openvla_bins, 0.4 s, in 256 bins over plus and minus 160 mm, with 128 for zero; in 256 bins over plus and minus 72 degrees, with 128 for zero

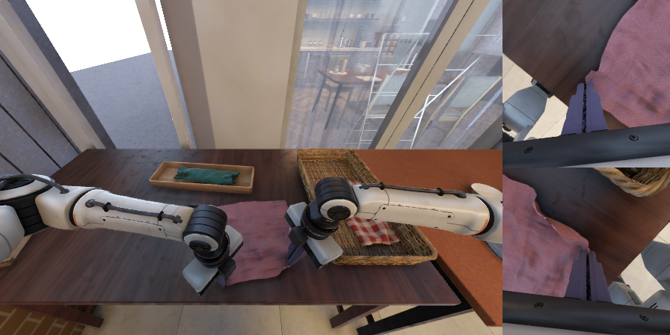R 110 251 463, -15 76 63, 39 63 -67, 2. L -77 301 452, 0 77 64, 61 -51 61, 2. Base. Head 0 40. Camera 535, 0 -77 -64

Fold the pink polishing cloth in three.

128 125 129 127 131 132 0 126 110 125 127 121 109 10 128 128 128 128 128
